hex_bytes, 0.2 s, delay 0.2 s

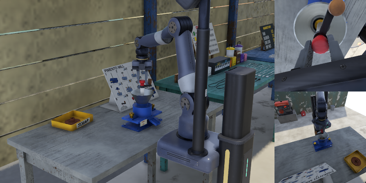R 25 556 2013, 0 100 0, 100 0 -9, 32. Base. Camera 817, 0 29 96, 100 1 0

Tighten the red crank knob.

7FB7FB8017FD804D20FDC800800800
